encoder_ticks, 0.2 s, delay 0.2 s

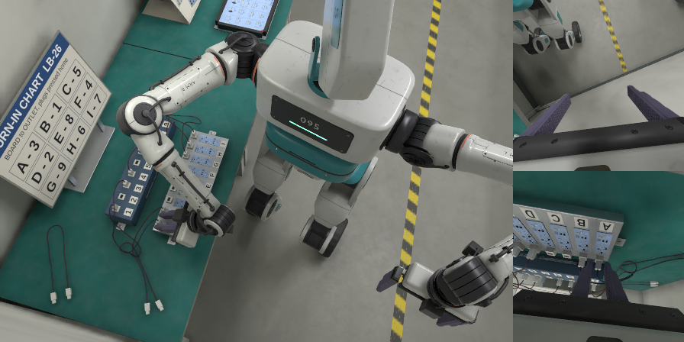R joints 101 18 -128 102 78 -96 159, 455 -263 53, 17 -69 -70, 97 26 -2, 25. L joints -10 117 24 112 119 -90 30, 362 376 259, 0 0 -100, 0 100 0, 128. Torso joints 339. Base. Camera 646 137 1183, -37 -20 -91, -51 86 2
3201,2249,587,3210,2930,952,3852,25,1929,3383,2319,3324,3405,1021,2394,128,339,0,0,2048

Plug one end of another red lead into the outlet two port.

3236,2252,612,3230,2971,955,3847,25,1931,3383,2320,3323,3406,1020,2394,128,338,0,0,2048
